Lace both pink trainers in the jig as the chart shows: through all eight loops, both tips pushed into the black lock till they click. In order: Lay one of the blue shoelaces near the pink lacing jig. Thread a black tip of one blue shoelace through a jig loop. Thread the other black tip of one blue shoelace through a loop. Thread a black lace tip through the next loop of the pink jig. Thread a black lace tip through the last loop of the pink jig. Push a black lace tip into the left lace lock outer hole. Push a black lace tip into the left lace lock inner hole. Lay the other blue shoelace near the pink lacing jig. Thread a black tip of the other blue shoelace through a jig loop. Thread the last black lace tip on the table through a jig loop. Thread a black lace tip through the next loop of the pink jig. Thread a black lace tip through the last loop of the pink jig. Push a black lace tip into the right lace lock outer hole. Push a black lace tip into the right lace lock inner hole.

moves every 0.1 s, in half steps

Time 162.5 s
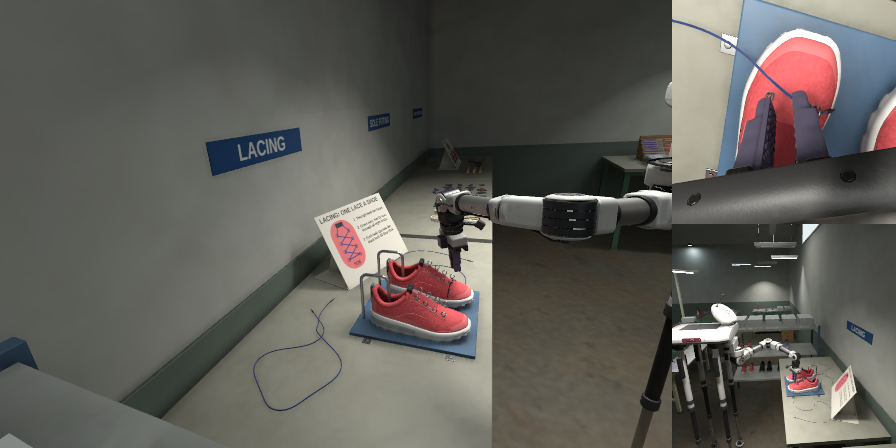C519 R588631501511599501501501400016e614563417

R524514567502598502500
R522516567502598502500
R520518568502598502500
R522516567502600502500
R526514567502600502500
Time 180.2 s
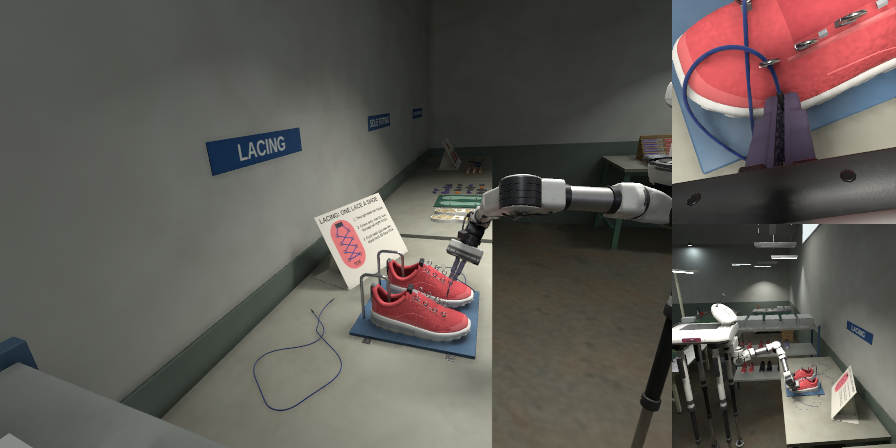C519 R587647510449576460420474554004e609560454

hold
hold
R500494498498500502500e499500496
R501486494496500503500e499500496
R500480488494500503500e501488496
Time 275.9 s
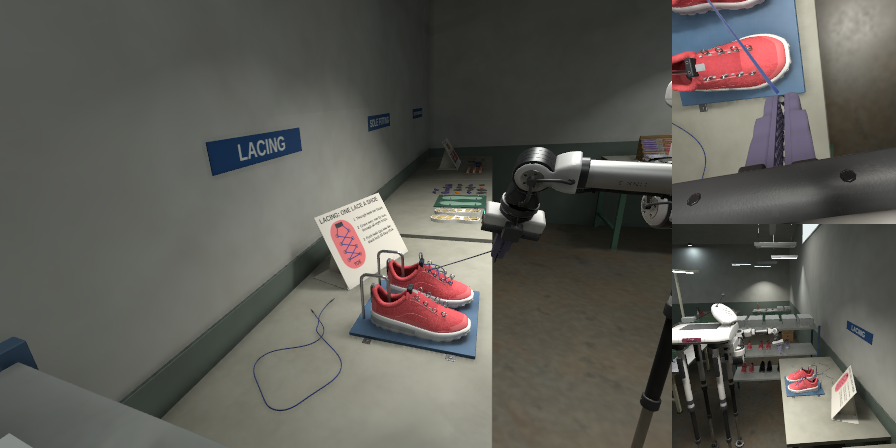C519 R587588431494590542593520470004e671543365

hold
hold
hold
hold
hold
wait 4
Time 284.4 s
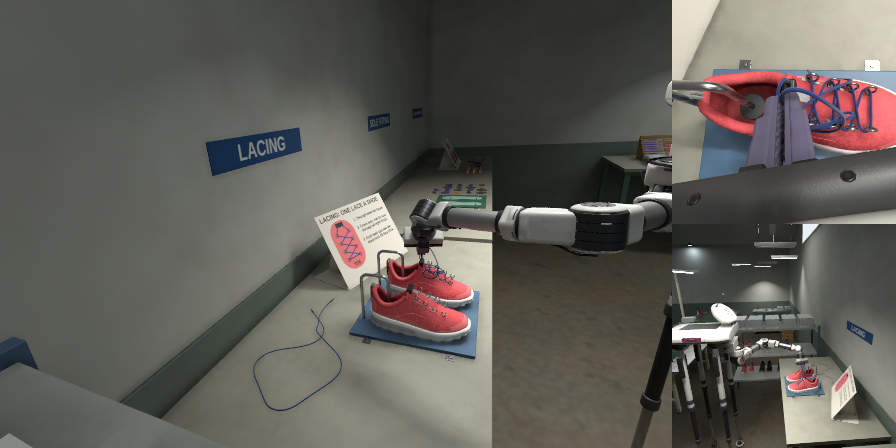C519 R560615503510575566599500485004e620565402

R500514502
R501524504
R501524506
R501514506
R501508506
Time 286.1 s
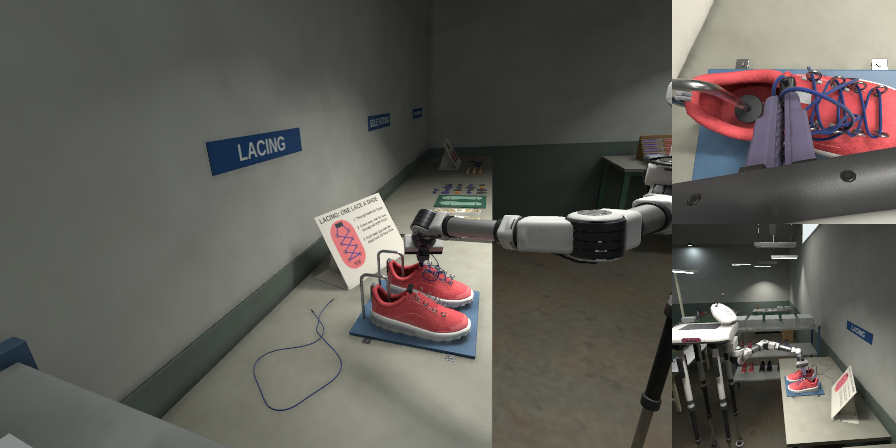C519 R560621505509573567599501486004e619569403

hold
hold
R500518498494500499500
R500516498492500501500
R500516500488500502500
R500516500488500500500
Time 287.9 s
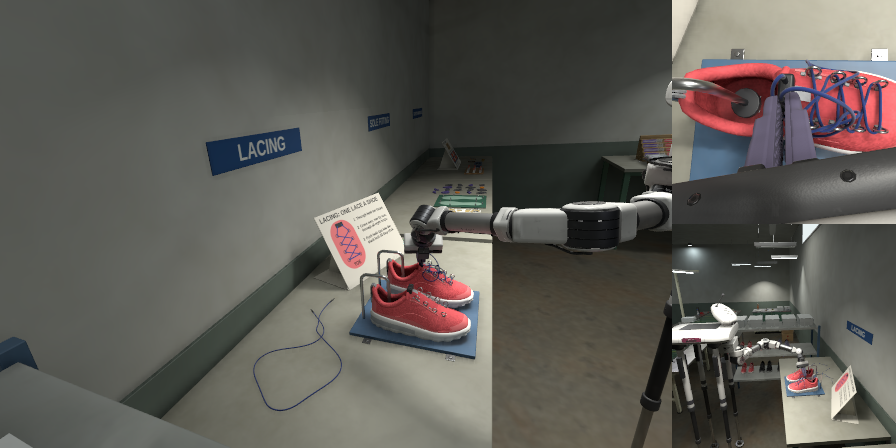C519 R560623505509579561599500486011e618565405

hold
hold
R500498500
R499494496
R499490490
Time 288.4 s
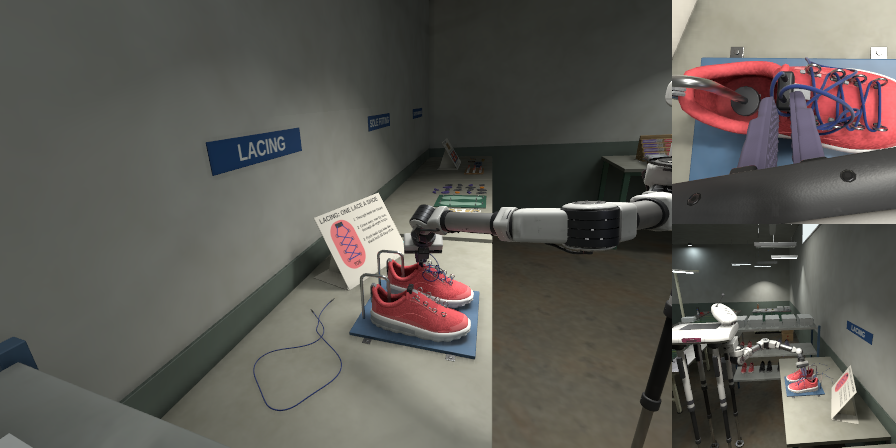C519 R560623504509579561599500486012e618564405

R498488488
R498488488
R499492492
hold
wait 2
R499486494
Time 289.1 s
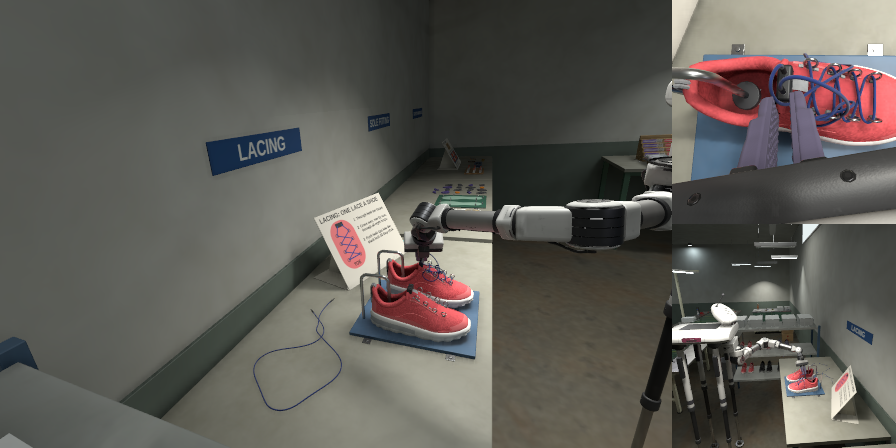C519 R560621502509579561599500486012e619563404

R498470486498502500540
R503452479494506503540
R511448476489516506540e506468499
R524454474476534514540
R536466472463552522540
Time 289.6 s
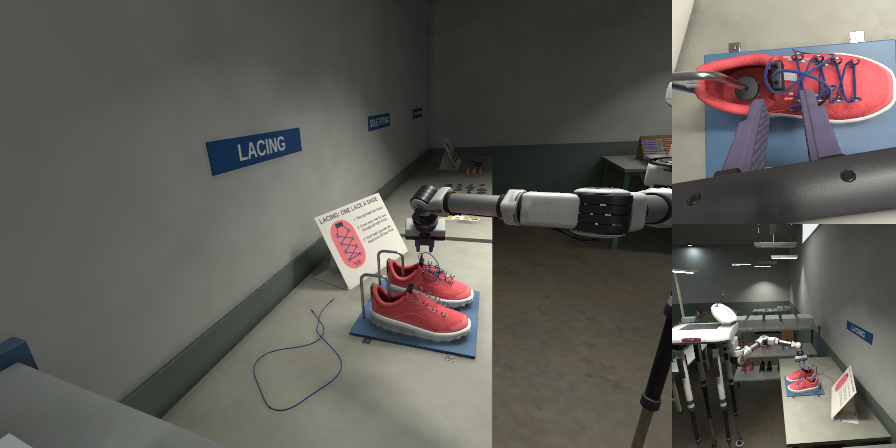C519 R562610497512585552596503473034e621556404

R549470473453568527540
R552472472449572528540
R545478475455562523527e502458528
R532484481466548517500e499482518
R517494489481526509500e499494508
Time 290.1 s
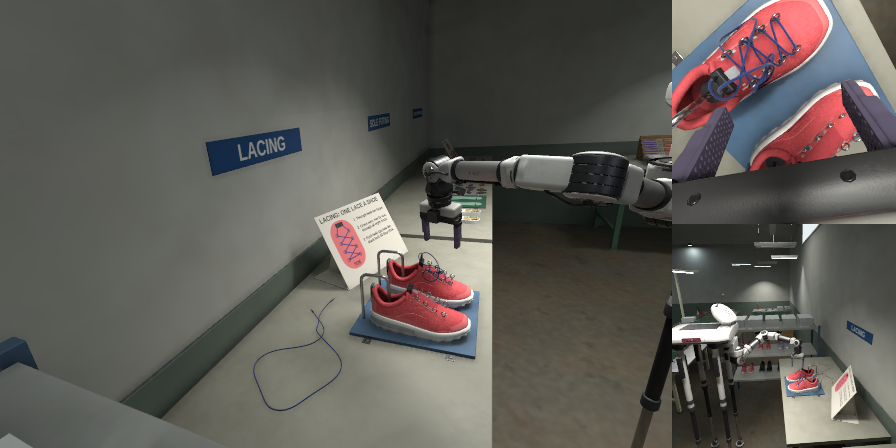C519 R573604490508599510567502426090e621542411

hold
R502500500
R500500500500500500500
hold
B501503500
B503508500
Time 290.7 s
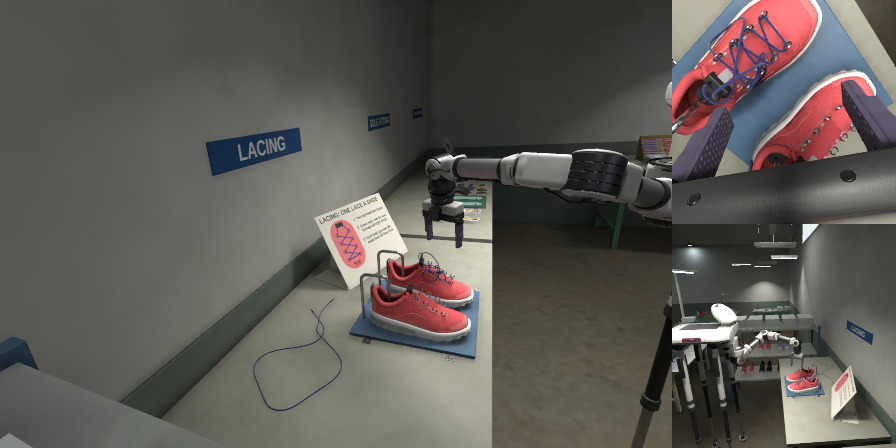C519 R574603490507600506564500423090e621541411

B505514500
B507520500
B509525500
B510529500
B511533501
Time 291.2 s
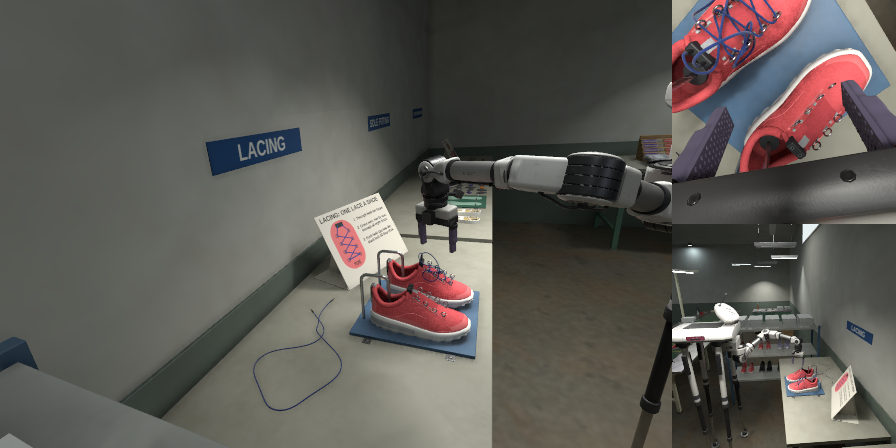C519 R566603481507600506564500423090e613541403

B513536501
B514539500
B515542500
B515544500
B515544500
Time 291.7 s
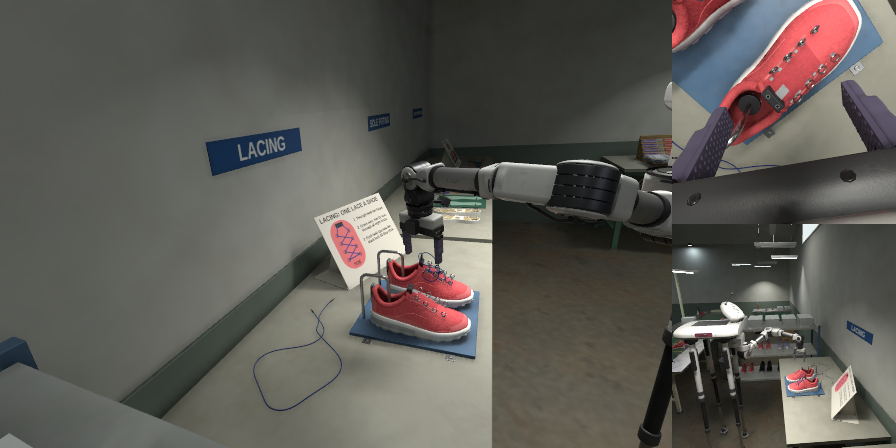C519 R552603464507600506564500423090e599541386

B515543500
B515543500
B515541500
B514539500
B513536501
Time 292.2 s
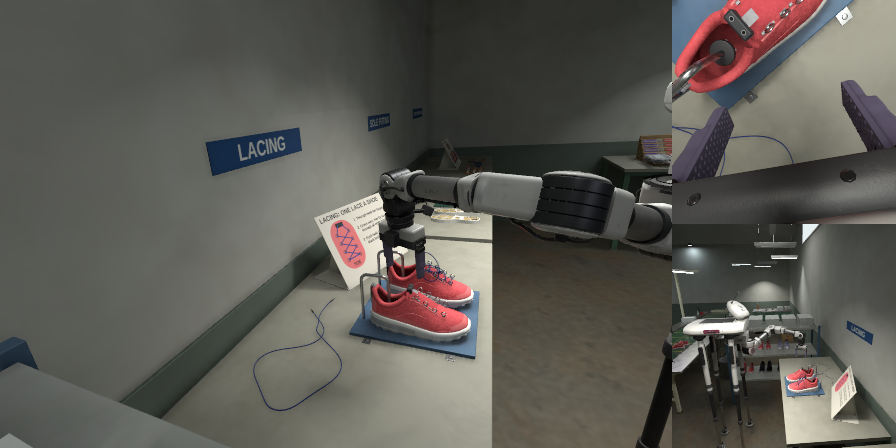C519 R536603447507600506564500423090e583541368

B511532500
B510528500
B508523500
B506518500
B504512500
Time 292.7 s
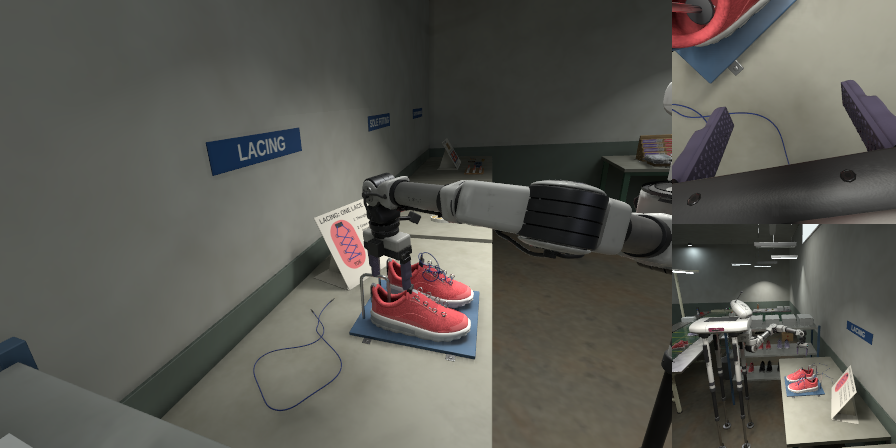C519 R526603436507600506564500423090e573541357

B502507500
hold
hold
hold
R478508491499510506500
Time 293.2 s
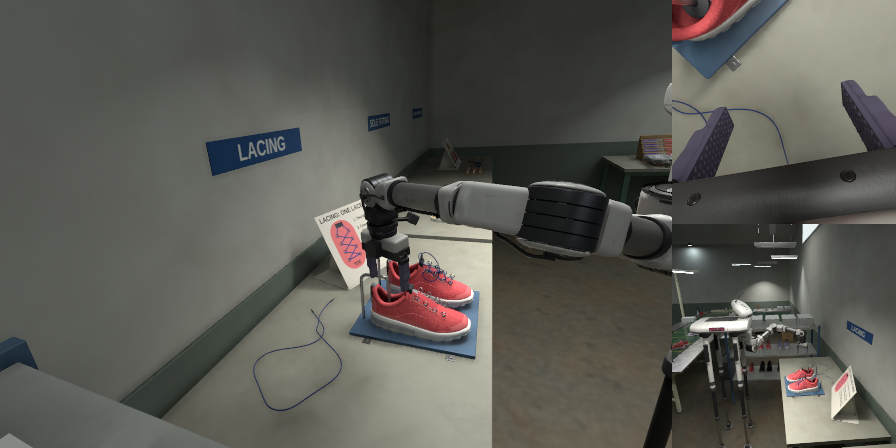C519 R525603434507600506564500423090e572541356

R452516479496520515500
R424526465494532525500
R402534456493542531500
R389538450493548535500
R383540447491550538500
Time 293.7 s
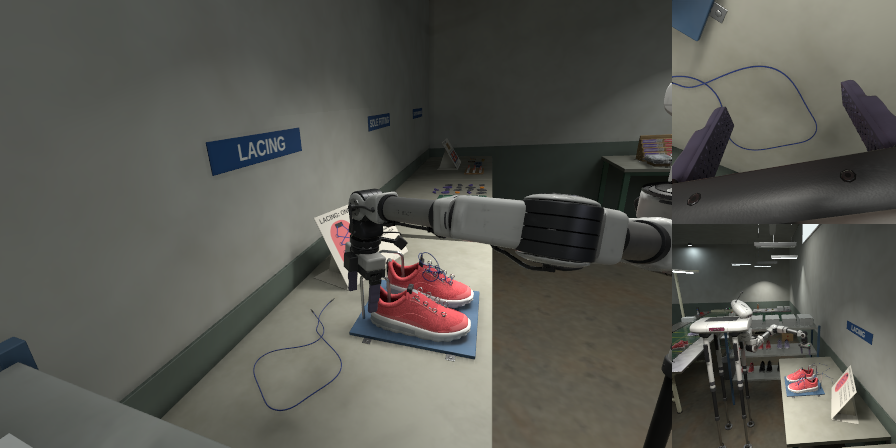C519 R505610425486599502537507407090e571546354

R383540447492550540500
R383540447492550540500
R385538448492550540500
R392536451491546538500
R413530460494538529500
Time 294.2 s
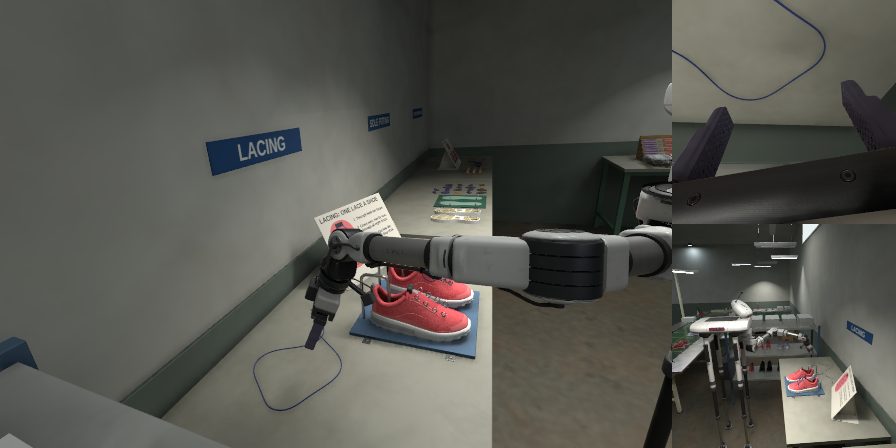C519 R475620412456589508491505400090e571557350

R437522471495528521500
R465510483498514512500
hold
hold
R500500500500500502500
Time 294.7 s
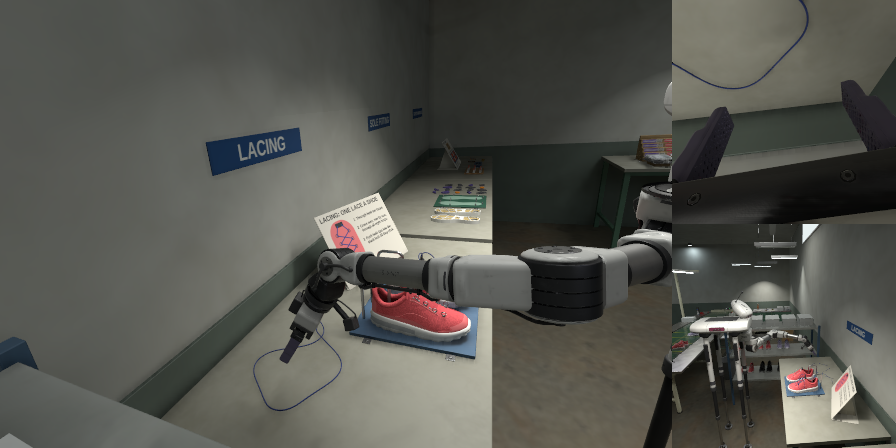C519 R467623408449585512479501402090e570561349

hold
hold
R499518496500486498460
R497540490502468498460
R496570484501446496460
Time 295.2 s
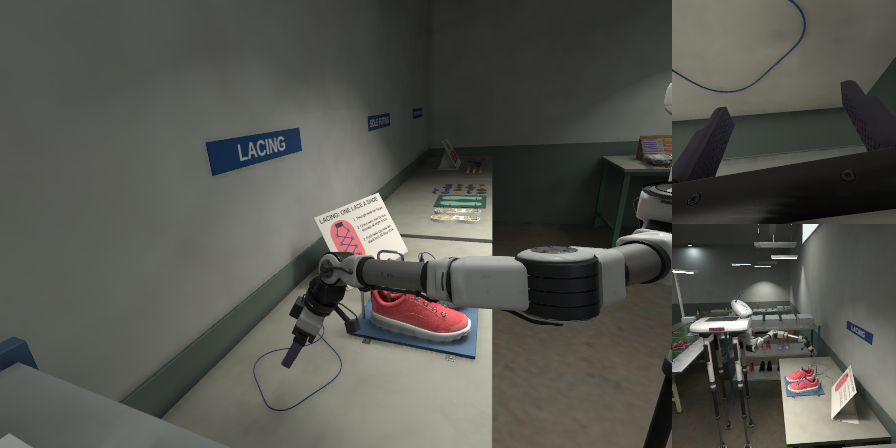C519 R466627407448585507489501401083e569562350

R495588479499432496460
R495590479499436496460
R495582482500448498464
R498560488500468498500
R499538496500486500500
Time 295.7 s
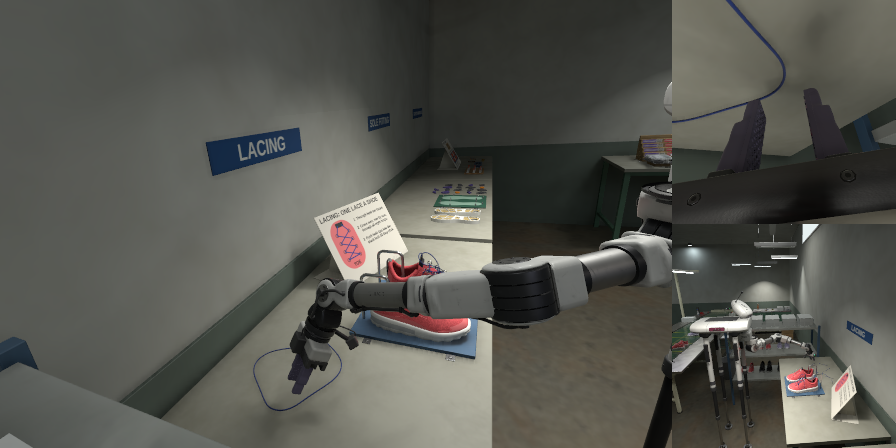C519 R465648402454587483536501407026e564571362

R500518498
hold
hold
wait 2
R489514496500498500500
R479528493
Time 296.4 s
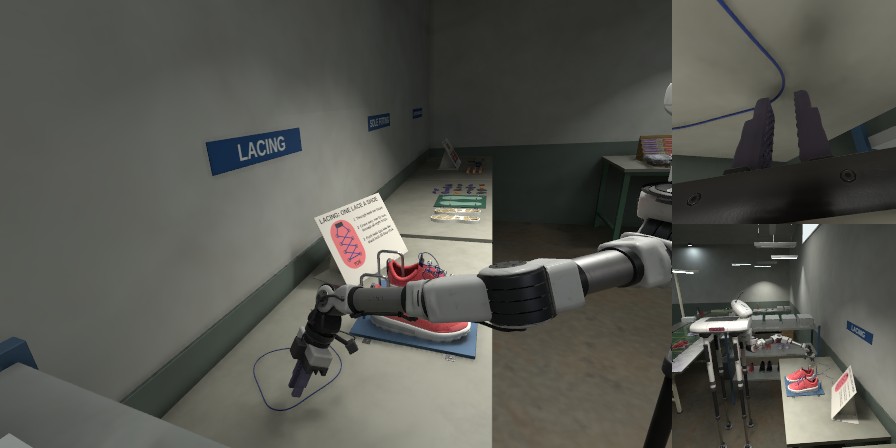C519 R464651402454587482538502408019e563573363

R475542492
R474542490498500500500
R485534492
R493522497
hold
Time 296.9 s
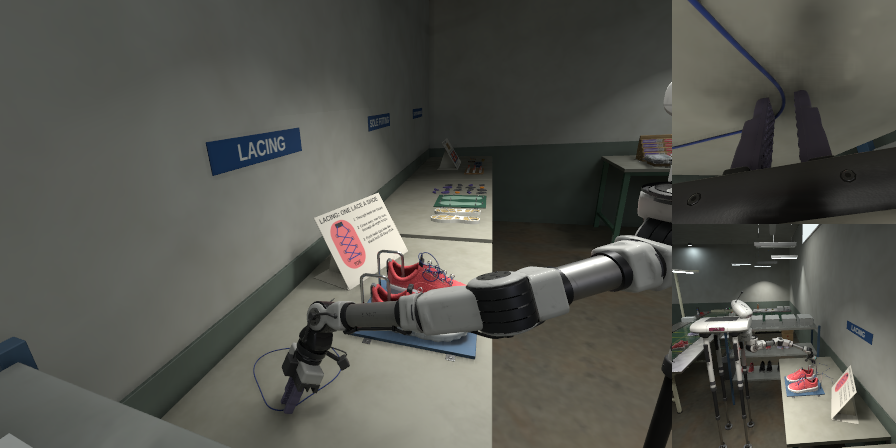C519 R460660400454587481539501408019e562581369

hold
hold
R500502500500500500482
hold
hold
hold
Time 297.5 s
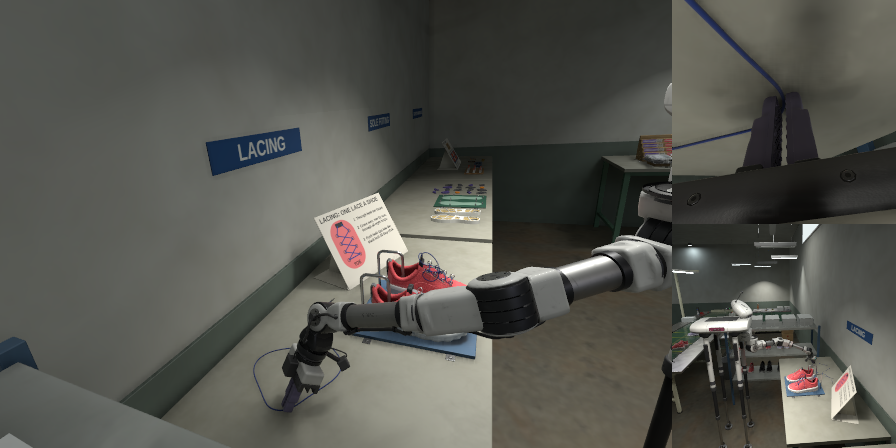C519 R460660400454587481539501408001e562581369

hold
hold
hold
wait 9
R500490498
R500476500500504498500
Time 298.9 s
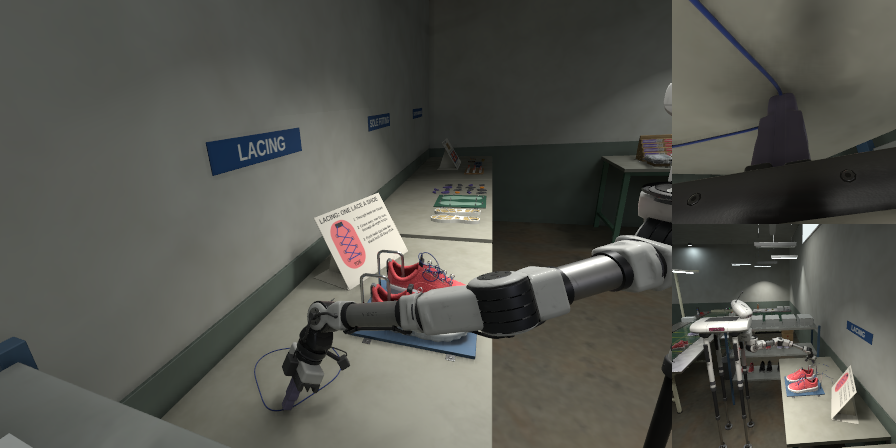C519 R460659400454587481539501408000e562580369

R502458500495512497500
R508446503489524494500
R515440506480548489500
R521436507471568482500
R527434506465582479500
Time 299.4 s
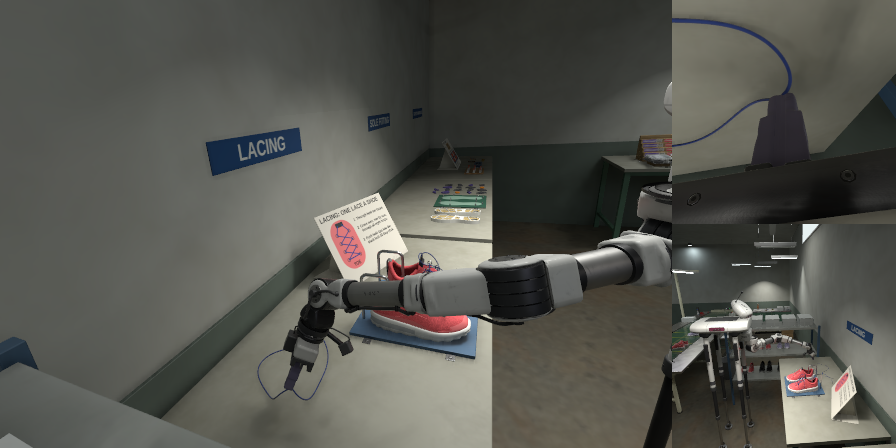C519 R463644401456588485499482402000e563571364

R529434508462586477500
R527436506462584477500
R525438506463584479500
R527438506465586479500
R529436508466588477500
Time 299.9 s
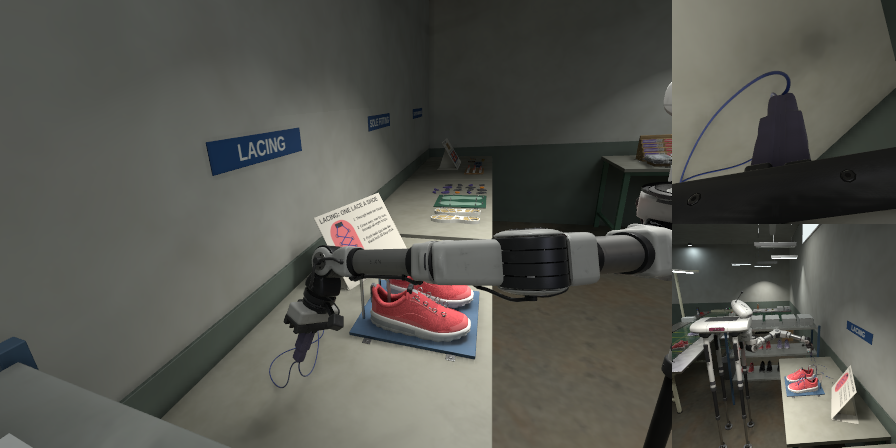C519 R471627403462591487428461442000e566558359

R527434508469588478500
R525434506473588480500
R527432506473590480500
R527430506472592478500
R529428508474594477500
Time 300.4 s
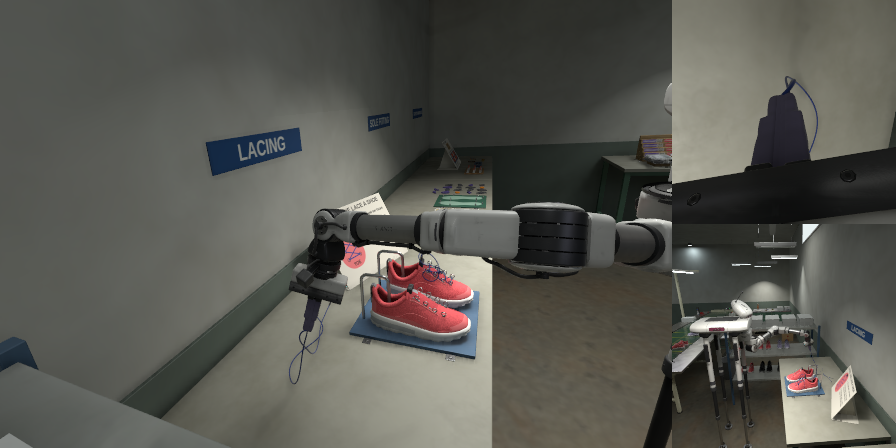C519 R478609404470595491407472524000e569548357

R529426508479592481500
R531422507490588487500
R538416509505584491500
R544402510525582494500
R550390511540582496500
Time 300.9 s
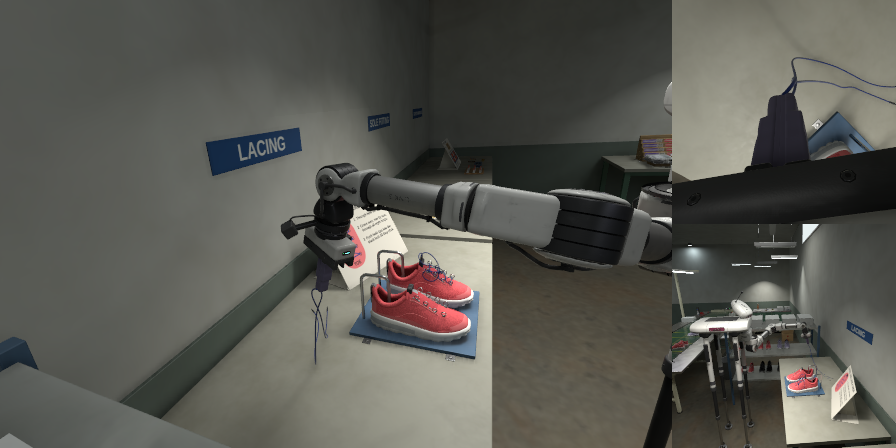C519 R488586407478596517449474582000e575543349

R554384512550582497500
R555384514552582496500
R553388514550578497500
R551392515550574497500
R555394514550562495500
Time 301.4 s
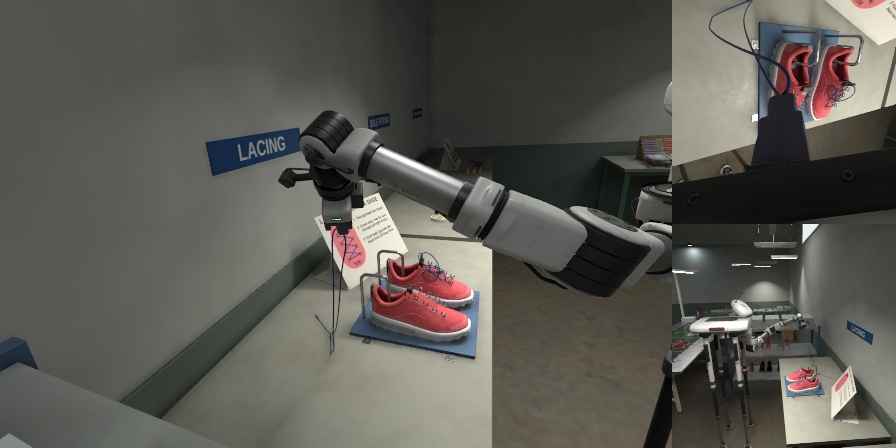C519 R502556410508578563508437577000e575548345

R559396514549550493500
R561404515547532491500
R561412515545514487500
R563414515546504485500
R565412515548500483500e518538455
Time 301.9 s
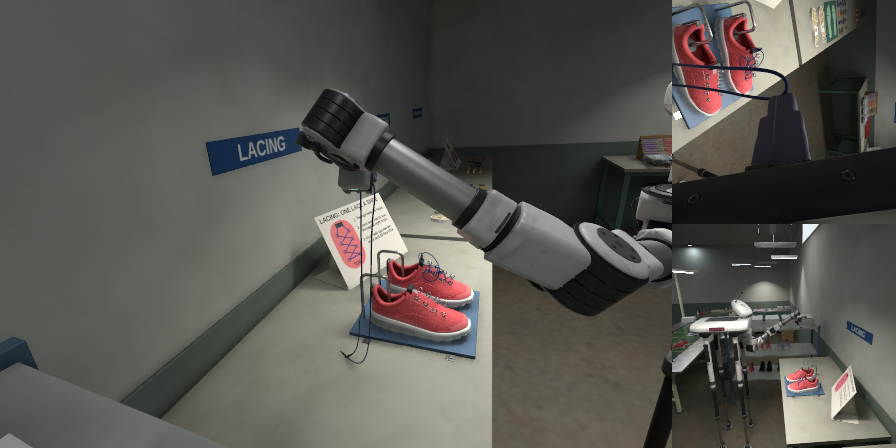C519 R518531414527545585514410542000e575554343

R565410517548500483500
R565410517546500483500
R563414515544500483500
R557422514542500484500
R546436511534500487500e510538482
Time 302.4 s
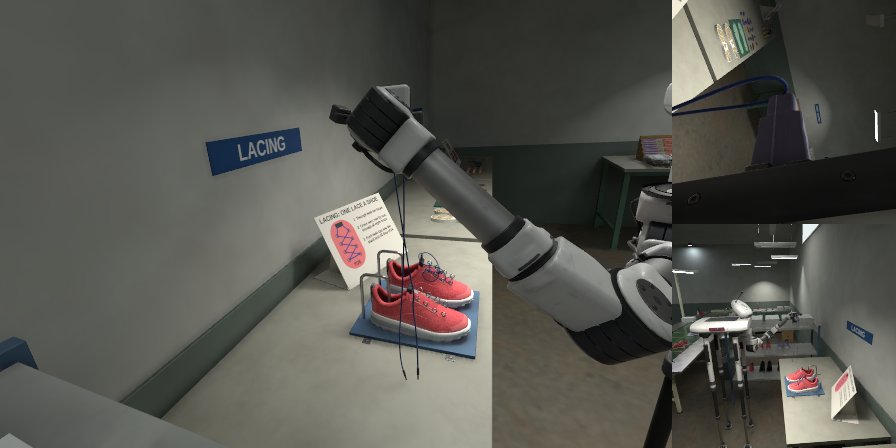C519 R535509417530505595502400505000e579565335

R533454507525500490500
R517476504515500494500
R504492501
hold
R500500502500502500500
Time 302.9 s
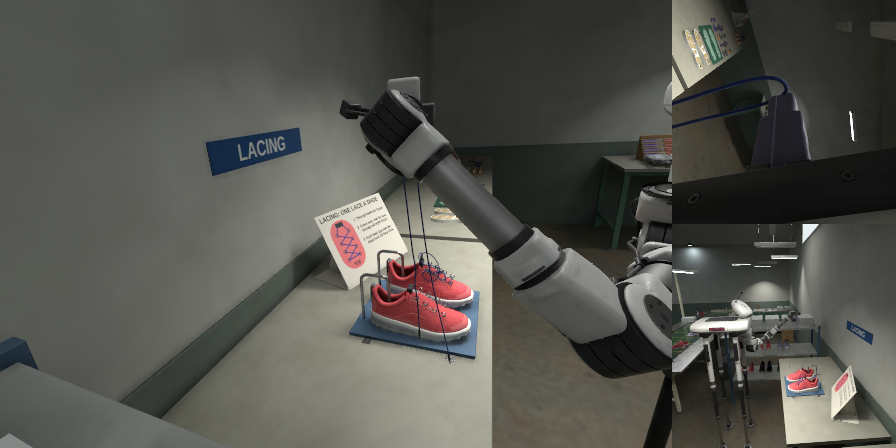C519 R538505418530496595498400496000e580569333

hold
hold
hold
hold
hold
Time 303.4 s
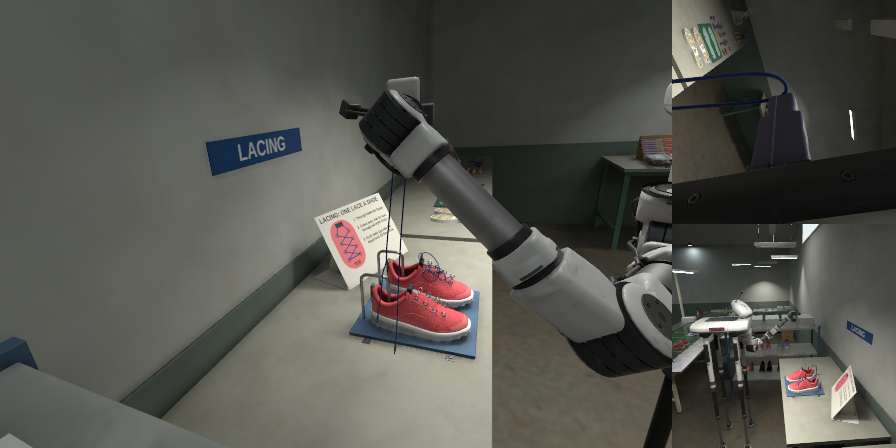C519 R538505418531496595498400496000e580569334

hold
hold
hold
hold
hold
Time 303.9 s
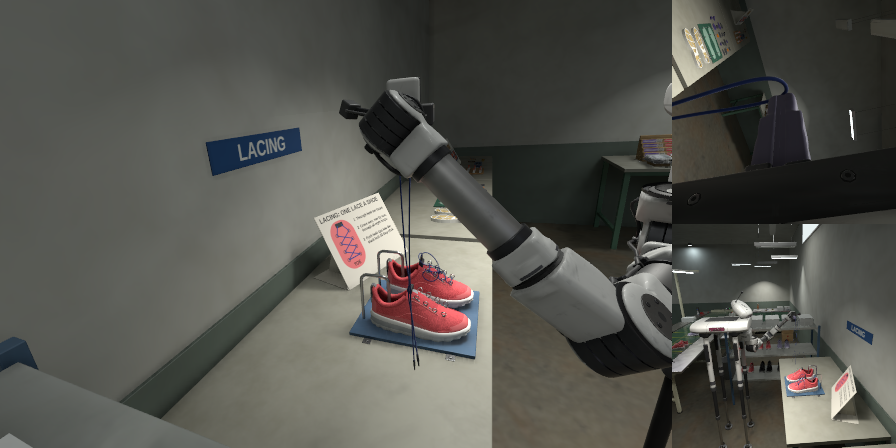C519 R538505418531496595498400496000e580569334

hold
hold
hold
hold
hold
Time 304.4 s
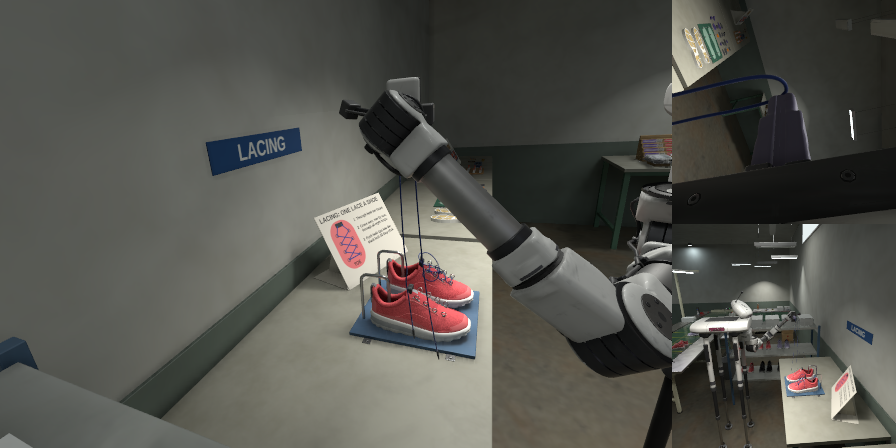C519 R538505418531496595498400496000e580569334

hold
hold
hold
hold
hold
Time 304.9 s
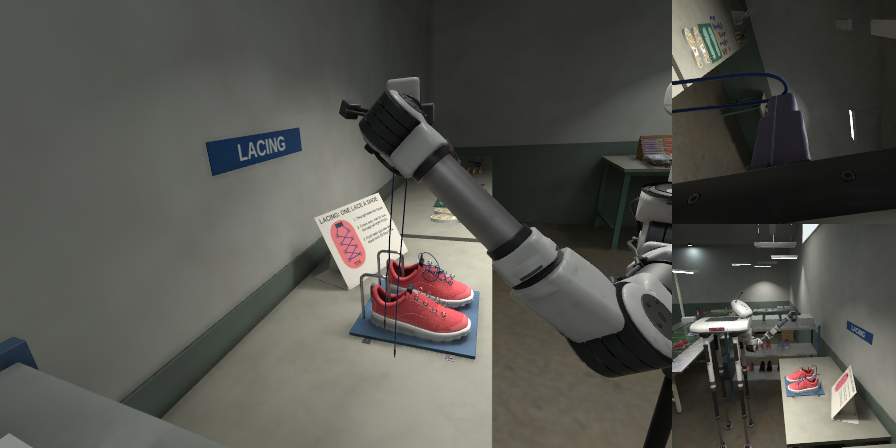C519 R538505418531496595498400496000e580569334

hold
hold
hold
hold
R503516504492498503500
